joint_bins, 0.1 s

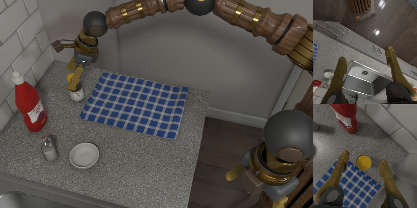R joints 118 54 27 49 131 44 -2, 594 -642 111, 46 -15 -88, -32 -95 0, 80. L joints 148 -7 41 88 -18 -64 47, 430 -15 235, 0 0 -100, 0 100 0, 100. Torso joints 438. Camera 723 97 789, -34 -56 -76, -86 50 2

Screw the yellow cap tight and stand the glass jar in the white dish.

134 132 122 141 121 113 135 203 128 128 128 128 128 128 128 255 128
